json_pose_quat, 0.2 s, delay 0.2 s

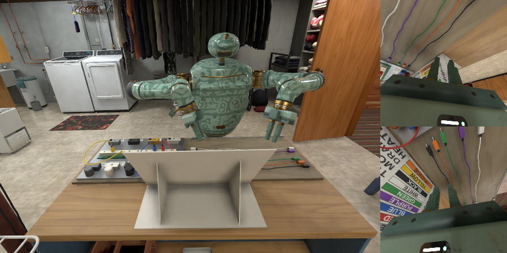R 537 -191 169, 12 35 -93, -96 29 -2, 21. L 591 91 167, 23 -31 -92, 89 45 7, 21. Base. Camera 1194 -289 537, -90 8 -43, 10 99 -3
{"right": {"position": [0.537, -0.191, 0.169], "rotation": [0.157, -0.588, 0.787, 0.105], "gripper": 0.021}, "left": {"position": [0.591, 0.091, 0.167], "rotation": [0.183, 0.520, 0.832, -0.072], "gripper": 0.021}, "base": [0.000, 0.000, 0.000]}

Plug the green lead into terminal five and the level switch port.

{"right": {"position": [0.519, -0.209, 0.140], "rotation": [-0.069, -0.622, 0.775, -0.087]}, "left": {"position": [0.571, 0.162, 0.139], "rotation": [-0.039, 0.623, 0.771, 0.121]}}
